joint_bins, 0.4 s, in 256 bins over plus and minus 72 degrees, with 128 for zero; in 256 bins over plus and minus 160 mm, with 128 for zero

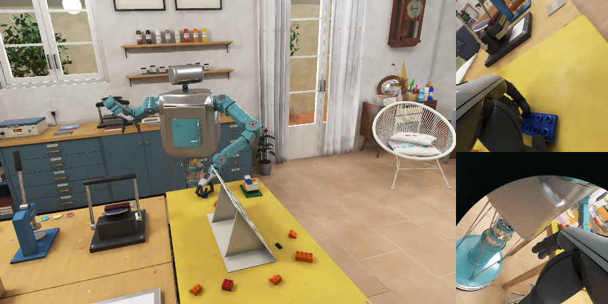R joints -54 41 89 136 129 -115 -74, 102 -398 290, 1 0 -100, 0 100 0, 96, tips 15 -12 123, 21 106 124, 4 106 125. L joints 61 48 -94 96 44 -29 26, 469 177 2, 0 0 -100, -75 66 0, 25, tips 16 -19 106, 16 -74 107, 7 -44 74. Torso joints 337. Base. Camera 1879 526 756, -94 -14 -33, -13 99 -5

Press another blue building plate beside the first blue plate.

128 128 128 128 128 128 128 255 128 128 128 128 128 128 128 128 128 128 128 128 128 128 128 128 44 129 125 128 129 133 128 128 128 128 128 128 128 128
